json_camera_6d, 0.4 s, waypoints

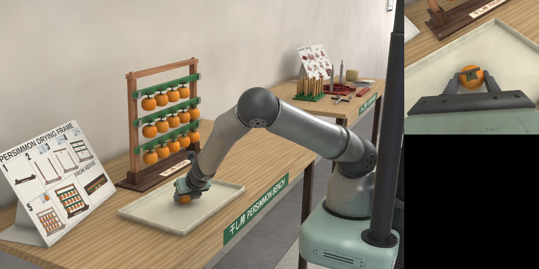R -60 212 1643, -30 49 82, 91 -13 40, 54. Base. Camera 714, 0 -96 -29
{"arm": {"position": [-0.060, 0.212, 1.643], "rotation": [-0.303, -0.863, 0.404, 0.906, -0.130, 0.403], "gripper": 0.054}, "base": [0.000, 0.000, 0.000]}

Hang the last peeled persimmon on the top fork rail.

{"arm": {"position": [-0.060, 0.200, 1.640], "rotation": [-0.303, -0.863, 0.404, 0.906, -0.129, 0.404], "gripper": 0.050}, "base": [0.000, 0.000, 0.000]}
